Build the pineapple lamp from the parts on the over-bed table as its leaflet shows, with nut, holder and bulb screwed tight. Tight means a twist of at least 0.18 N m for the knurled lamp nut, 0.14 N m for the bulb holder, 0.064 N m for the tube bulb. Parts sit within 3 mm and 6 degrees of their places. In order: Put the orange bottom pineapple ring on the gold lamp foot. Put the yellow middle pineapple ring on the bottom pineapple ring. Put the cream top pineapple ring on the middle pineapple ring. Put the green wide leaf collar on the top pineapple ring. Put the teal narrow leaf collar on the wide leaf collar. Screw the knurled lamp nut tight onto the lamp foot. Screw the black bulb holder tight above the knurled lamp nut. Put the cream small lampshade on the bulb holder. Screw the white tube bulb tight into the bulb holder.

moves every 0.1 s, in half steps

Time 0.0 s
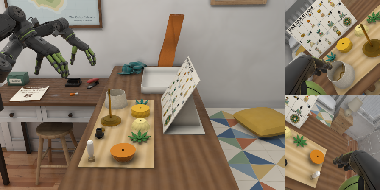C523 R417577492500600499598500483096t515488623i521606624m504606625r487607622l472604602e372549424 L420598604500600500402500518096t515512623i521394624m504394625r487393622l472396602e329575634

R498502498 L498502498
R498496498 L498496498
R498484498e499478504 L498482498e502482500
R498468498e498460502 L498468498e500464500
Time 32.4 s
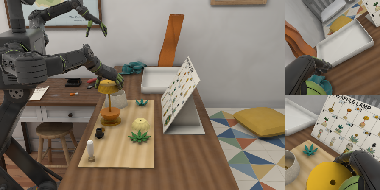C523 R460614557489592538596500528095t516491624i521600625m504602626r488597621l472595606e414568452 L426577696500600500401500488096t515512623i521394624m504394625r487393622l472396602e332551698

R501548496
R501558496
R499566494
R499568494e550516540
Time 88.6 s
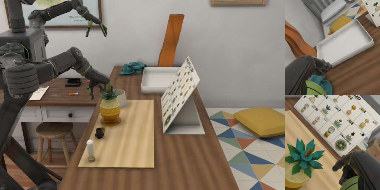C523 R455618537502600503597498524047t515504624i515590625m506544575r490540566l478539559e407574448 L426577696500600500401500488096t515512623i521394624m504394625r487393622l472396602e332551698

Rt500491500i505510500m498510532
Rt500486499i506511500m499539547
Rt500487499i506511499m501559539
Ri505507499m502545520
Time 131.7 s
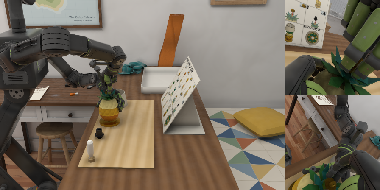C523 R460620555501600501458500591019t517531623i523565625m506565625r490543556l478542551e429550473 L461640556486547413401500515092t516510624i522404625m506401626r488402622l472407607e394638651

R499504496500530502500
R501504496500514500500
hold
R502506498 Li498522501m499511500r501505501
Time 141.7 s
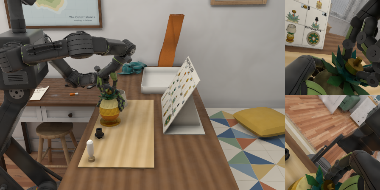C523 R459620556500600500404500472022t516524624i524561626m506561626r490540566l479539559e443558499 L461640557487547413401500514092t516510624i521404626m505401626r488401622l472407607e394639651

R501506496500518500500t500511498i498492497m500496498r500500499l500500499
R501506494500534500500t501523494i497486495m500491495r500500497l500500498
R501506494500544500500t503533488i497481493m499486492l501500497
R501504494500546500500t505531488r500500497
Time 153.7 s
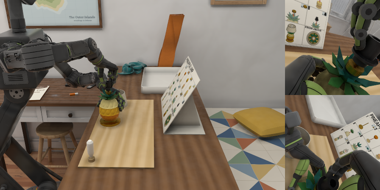C523 R460611556501600501569499572019t516530624i524565625m507564625r489542556l478542551e418558458 L461640557487547413401500515092t516510624i521405625m504401626r488402622l472407607e394638651

R499508494
hold
Lt496471504m500511500r501504500
R499508494498500502500
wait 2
R499504492
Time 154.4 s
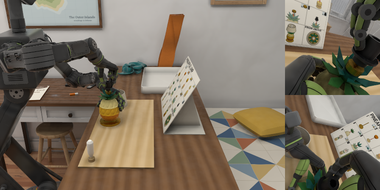C523 R460611556501600500569499572019t516530624i524564625m507564625r489542556l478542551e419558458 L461640557487547413401499515092t516510624i521405625m505401626r488402622l472407607e394638651

R499502492500504502500
R499504492500532502500
R499504492500562500500
R499504492500588500500e572470589 Lt496471504r501505501
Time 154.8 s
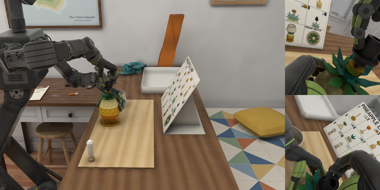C523 R460611555500600500584500555019t516530624i524565625m507564625r489542556l478542551e420557460 L461640557487547413401499515092t516510624i521405625m505401626r488402622l472407607e394638651

R499504492500604502500
R501504492500612502500
R499504492498618500500e583442660
R499504492498618500500t500517495e568440669
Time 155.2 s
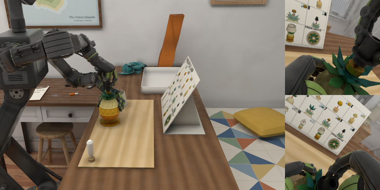C523 R459611555499600502597501478019t517530624i524565625m507563625r489542556l478542551e432551477 L461640557487547413401499515092t516510624i521405625m505401626r488402622l472407607e394638651

R499504492498616500500e544430669
R498504490498618500500e523422665
R498504490498618500500e511436656
R498504490498618502500e509466634
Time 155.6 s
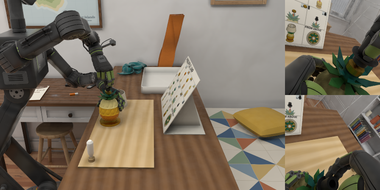C523 R459611555501600502555501417019t516529625i524564625m507563625r489542556l478542551e436538499 L461640557487547413401499515092t516510624i521405625m505401626r488402622l472407607e394638651

R498504490498618502500t501519494i498492498m499494497e513496609
R498504490498618502500e518516588
R496504490500616502500e518524568
R496504490500616502500e517526552
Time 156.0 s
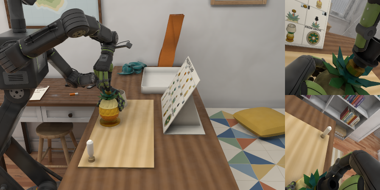C523 R459611556501600501473501404019t515528625i524563625m506562625r489542556l478542551e438539508 L461640557487547413401499515092t516510624i521405625m505402626r488403622l472407607e394639650

R497504492500618502500e514524536
R497504492500616502500e512520520
R497504494500618502500e507514505
R497504494500618502500
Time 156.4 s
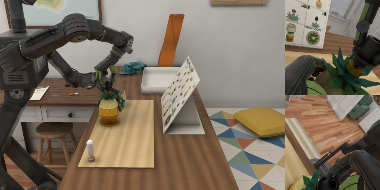C523 R459611556502600500405502469019t514528625i524562625m506563625r489542556l478542551e439543503 L461640557487547413401499515092t516511624i521405625m505402626r488403622l472407607e394638651

R497504494502616502500
R499504494502616502500e490506453
R499504494502618502500
R499504496502618502500t506519494i499494498m500494498e473496442
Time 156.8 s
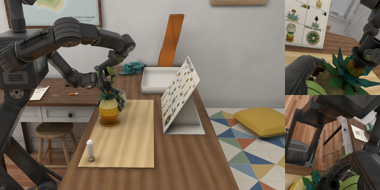C523 R459611555502600499415502552019t513529624i524563625m506563625r489542556l478542551e434544486 L461640557487547413401499515092t516511624i521405625m505402626r488403622l472407607e394638651

R499504496502618502500e468494443
R501502496502618502500e461482452
R499502496502616500500
R499502496504600499500e465444500
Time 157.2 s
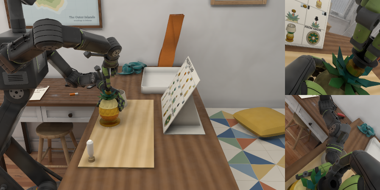C523 R460611555500600498484502599019t514530624i524564625m506564625r489542556l478542551e423542470 L461640557487547413401499515092t516511624i521405625m505402626r488403622l472407607e394638651

R499502496504582499500e478436522
R499502496504550499500
R499502496502518500500
hold
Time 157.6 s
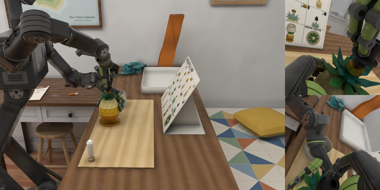C523 R459611555500600500524500597019t514530624i524564625m506564625r489542556l478542551e417536467 L461640557487547413401499515092t516511624i521405625m505402626r488403622l472407607e394638651

hold
Rt503510498i499495499m500496499
Rt500501500i500499500m500499500
Rt500498500i500502500m500502500
Rt500496500i500504500m500504500
Rt501494500i500508500m500507500r500499502l500499501
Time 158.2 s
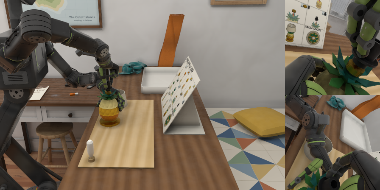C523 R459612555500600500524500597025t514526624i524567625m506567625r489542556l478542551e417536467 L461640557487547413401499515092t516511624i521405625m505402626r488403622l472407607e394638651

R501500496t501494500i500506500m500507500r500500504l500499502
Rt501496500m500504500r500499503l501498505
Rr500499506l501499503
Rl501498505
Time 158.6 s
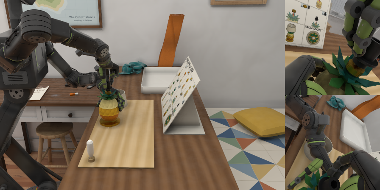C523 R459611556500600500524500597035t515521624i524572625m506572625r490541561l478540555e417536467 L461640557487547413401499515092t516511624i521405625m505402626r488403622l472407607e394638651

Rr500499505
Rl501499504
Rr500500502
R501500494500486500500
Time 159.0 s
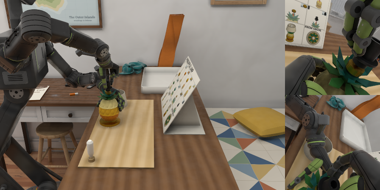C523 R459611556500600500522500597035t515521624i524572625m506572625r490540566l479539559e417536467 L461640557487547413401499515092t516511624i521405625m505402626r488403622l472407607e394638651

R501500494500458500500
R501502496500426500500
R501502496500402500500
R499502496500388500500
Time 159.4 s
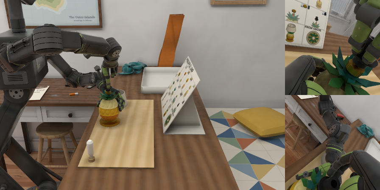C523 R459611555500600500464500593035t515521624i524572625m506572625r490540566l479539559e425548468 L461640557487547413401499515092t516511624i521405625m505402626r488403622l472407607e394638651

R500504498500386500500
R498504498500384498500e572506623
R497502496500384498500
R497502494498382498500
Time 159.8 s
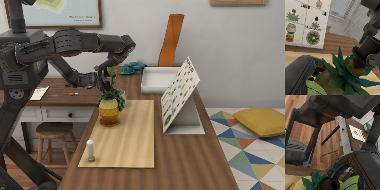C523 R459611555501600501406500533035t515521624i524572625m506572625r490540566l479539559e437552484 L461640557487547413401499515092t516511624i521405625m505402626r488403622l472407607e394638651

R499504494498382498500
R499502494498384498500
R499502494498384498500e517468619
R499502494498384498500e502442615
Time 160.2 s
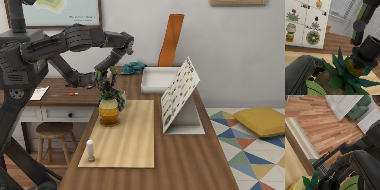C523 R459611555500600501414501450035t515521624i524572625m506572625r490540566l479539559e442551500 L461640557487547413401499515092t516511624i521405625m505402626r488403622l472407607e394638651

R499500494497384496500e495448598
R499502494498384498500
R501502492500386498500
R503500493500386498500e486458547 Lt495471504i499521501m501510500r500504500
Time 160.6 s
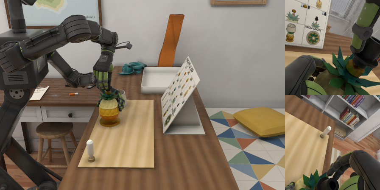C523 R459612555500600501473501404035t515521624i524572625m506572625r490540566l479539559e440543506 L461640557487547413401499515092t516511624i521405625m505402626r488403622l472407607e394639651

R503500493500386498500e481448540
R501502496498384498500
R501502494500384498500
R503502493500386500500
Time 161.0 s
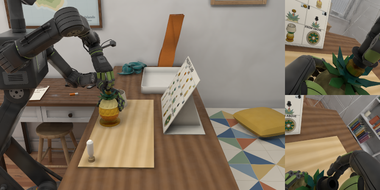C523 R459612555500600500564500423035t515521624i524572625m506572625r490540566l479539559e435536499 L461640557487547413401499515092t516510624i522405626m505402626r488403622l472407607e394638651

R503500493500386500500
R503500495500386498500
R503500495502384498500
R503502495502388500500
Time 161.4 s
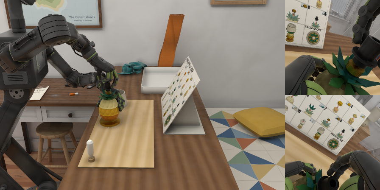C523 R459611555500600500600500499035t515521624i524572625m506572625r490540566l479539559e428541477 L461640557487547413401499515092t516511624i522405626m505402626r488403622l472407607e394638651

R503502495500394500500e480520457
R503502495500400500500
R503500495502412500500
R505502493502428500500
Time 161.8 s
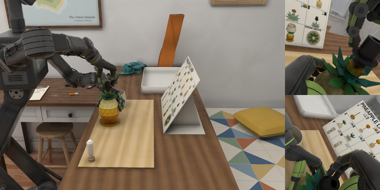C523 R459611555501600499577500564035t515521624i524572625m506572625r490540566l479539559e419549462 L461640557487547413401499515092t516511624i522405626m505402626r488403622l472407607e394638651

R505500493502460500500e518484523
hold
hold
Rt500501500i500499500m500499500
R501502496t500508500i500492500m500492500
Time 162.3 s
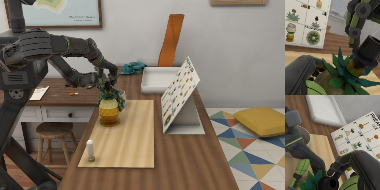C523 R460611555501600500569499572035t515521624i524572625m506572625r490540566l479539559e417550460 L461640557487547413401499515092t516511624i522405626m505402626r488403622l472407607e394638651

Rt500506499i500498499m500498499 Lm500510500r501505501
Rt500504500i500496500m500496500
Rt500499500i500495500m500495500
Ri500497500m500496500
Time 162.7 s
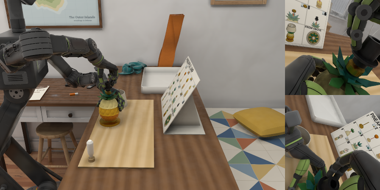C523 R460612556501600500570499572025t515526624i524566625m506566625r490540566l479539559e418550460 L461640557487547413401499515092t516511624i522405626m505402626r488403622l472407607e394638651

R503500495500504500500i500495500m500495500
R501500494500530502500t500506499i499498499m500499499
R501502494500560502500t501513497i499495499m500496498r500500497l500500498
R501502494500586500500t502519495i499493498m500494497e563460591
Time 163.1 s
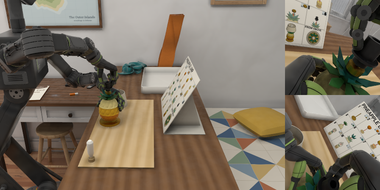C523 R460612556500600500584500555021t514527624i524564625m506563625r490540565l479539559e419548462 L461640557487547413401499515092t516511624i522405626m505402626r488403622l472407607e394638651

R501500494500600500500t502516496i499493498l501500497
R501500494500608500500t502516496i499492498m500492498r500500497l501501497
R501502494500614500500i498491497m499492497e571442660
R501502494498616500500r500500497l500500498
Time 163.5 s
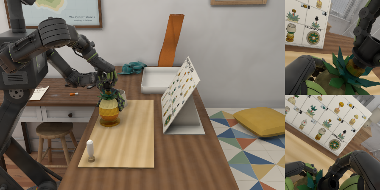C523 R460612555500600501598500480019t514528624i524563625m506562625r490540561l479540555e429541479 L461640557487547413401499515092t516510624i522405626m505402626r488403622l472407607e394638651

R501502494498618500500t503517495r500501497l500500498
R499502494498618502500
R499502492498616502500t504517495i499493498m500494498r500501497l500501498e525480642
R499502492498616502500e509470634
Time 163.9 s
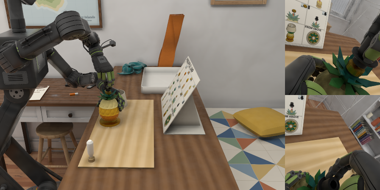C523 R460612555501600501548500413019t514528624i524562625m506562624r490541559l479540553e436538500 L461640557487547413401499515092t516511624i522405626m505402626r488403622l472407607e394638651

R497500494500618502500e510490614
R499502494500618502500r500501498l500501499
R499502494500618502500
R499502494500618502500
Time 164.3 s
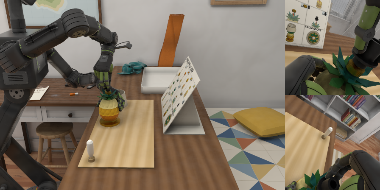C523 R459612555501600500464500407019t514528624i524562625m506562625r490542556l478541552e439539509 L461640557487547413401499515092t516511624i522405626m505402626r488403622l472407607e394639650

R499502496500616502500
R499502496502618502500
R499502496502618502500
R499502496502618502500
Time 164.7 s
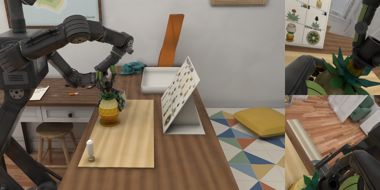C523 R459612556501600499406501466019t514528624i524562625m506562625r490542556l478541551e440544504 L461640557487547413401499515092t516511624i522405626m505402626r488403622l472407607e394639651

R499502496502618502500
R499502496504618499500
R501502496504618499500
R501502496502618502500e474492444
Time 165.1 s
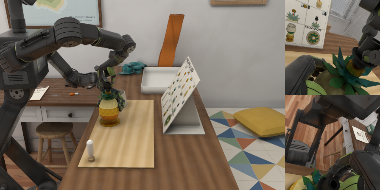C523 R459612556501600499413502550019t514528624i524562625m506562625r490542556l478541551e435544487 L461640557487547413401499515092t516511624i522405626m505402626r488403622l472407607e394639651

R501502496502618502500e468490443
R503500495504618499500t505517495m500493497r500501500l500501499e461478452
R503500495504618499500
R503502495504604499500e465444498
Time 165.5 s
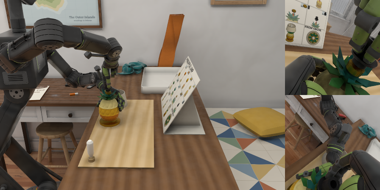C523 R460612556500600499482501598019t514528624i524563625m506562625r490543556l478542551e423541470 L461640556487547413401499515092t516511624i522405626m505402626r488403622l472407607e394638651

R501500496504584499500e477440520
R501500496504552499500
hold
hold
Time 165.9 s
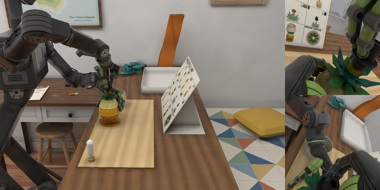C523 R460612555500600500523500597019t515528624i524563625m506562625r490543556l478542551e417536468 L461640557487547413401499515092t516511624i522405626m505402626r488403622l472407607e394638651

R501500496502502500500
hold
R502500498500500500500
hold
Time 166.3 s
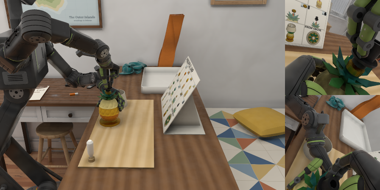C523 R460612555500600500524500597019t515528624i524563625m506562625r490543556l478542551e417536468 L461640557487547413401499515092t516511624i522405626m505402626r488403622l472407607e394638651

Rt503514496i499493498m500494498
Rt501506499i499497499m500498499
Rt500499500i500501500m500501500
Rt500497500i500503500m500503500
Rt500496500i500505500m500505500
Rt501495500i500508500m500508500r500498503l501498503
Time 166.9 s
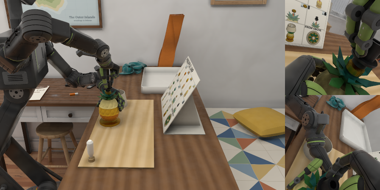C523 R460612556500600500524500597025t514525624i524566625m506565625r490543556l478542551e417536468 L461640557487547413401499515092t516511624i522405626m505402626r488403622l472407607e394638651

Rt501495500i500506500r500497504l500499503
Rt500498500r500498506l500499503
Rl501498506
Rt500501500r500500503l501498505
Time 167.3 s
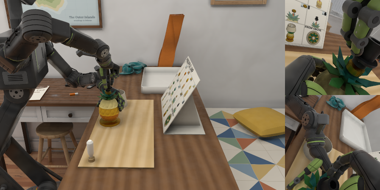C523 R460612556500600500524500597035t515521624i524571625m506571625r490540562l478540555e417536468 L461640557487547413401499515092t516511624i522405626m505402626r488403622l472407607e394638651

Rr500500502
Rr500500502l500500502
R501500494500498500500r500500502
R501500494500476500500r500500502
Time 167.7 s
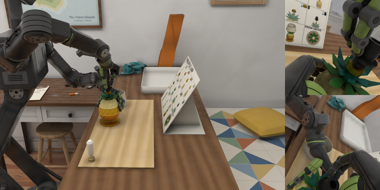C523 R460612556500600500521500598035t515522624i524571625m506571625r490540565l478539559e417536468 L461640557487547413401499515092t516510624i522405626m505402626r488403622l472407607e394638651

R499500496500444500500r500500502
R501502496500416500500
R501502496500396498500
R499502496500386498500
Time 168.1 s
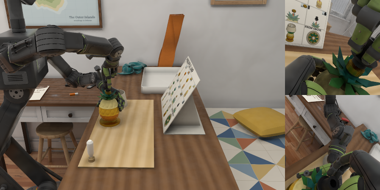C523 R460612555501600500456500590035t515522624i524572625m506571625r490540566l478539559e426548470 L461640557487547413401499515092t516511624i522405626m505402626r488403622l472407607e394638651

R498502498500386500500
R498502498498384500500
R497502496498382500500
R497504494498384498500e547496630
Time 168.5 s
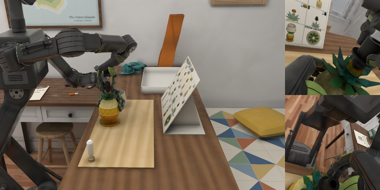C523 R459612556500600501403500525035t515522624i524572625m506571625r490540566l478539559e438553487 L461640557487547413401499515092t516511624i522405626m505402626r488403622l472407607e394638651

R497504494498384498500
R499502494498384498500e523482620
R499502494500384498500e511460618
R499502494499386496500e498446606
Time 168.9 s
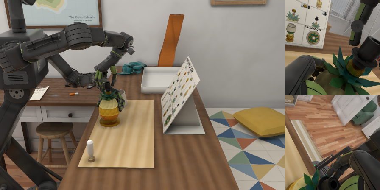C523 R459612556500600501419501442035t515522624i524572625m506571625r490540566l478539559e442550502 L461640557487547413401499515092t516511624i522405626m505402626r488403622l472407607e394638651

R501500492497384496500
R501500492498384498500
R501502494500384498500e495474550
R501502494500386498500e483454544
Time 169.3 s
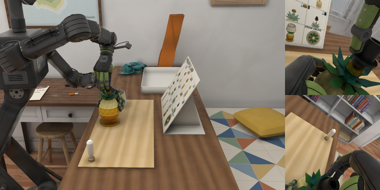C523 R459612555500600501492501400035t515522624i524572625m506571625r490540566l478539559e440543506 L461640557487547413401499515092t516511624i522405626m505402626r488403622l472407607e394638651

R501500494500386498500e481452532
R503500493498386498500
R503502495500386498500
R503502495500384500500
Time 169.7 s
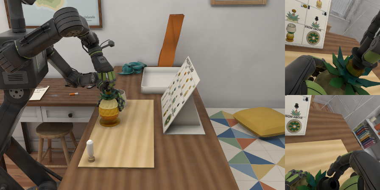C523 R460612555500600500570500429035t515522624i524572625m506571625r490540566l478539559e435536498 L461640557487547413401499515092t516511624i522405626m505402626r488403622l472407607e394638651

R503500495500384500500
R503500495500386498500
R503502493502388498500
R503502493502390500500
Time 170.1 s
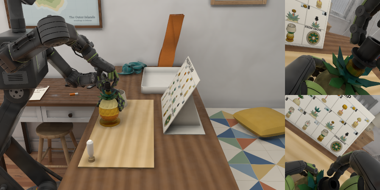C523 R460612555500600500600500506035t515522624i524572625m506571625r490540566l478539559e428541476 L461640557487547413401499515092t516511624i522405626m505402626r488403622l472407607e394638651

R503502493500394500500
R503500495502404500500e486508480
R503500495502416500500
R505500495502440500500 Lt496471504m499510500r500504501
